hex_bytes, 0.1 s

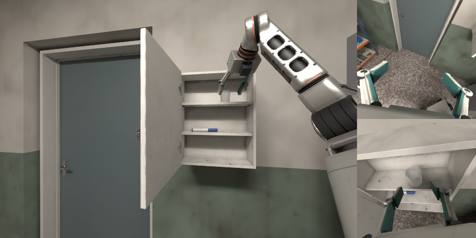R 237 -128 670, -3 56 83, 100 0 3, 80. L -464 33 54, -13 62 77, 99 7 10, 144. Camera 1480, 0 0 100, 100 0 0

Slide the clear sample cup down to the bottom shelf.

8357FB890800800800727800800800800800800000
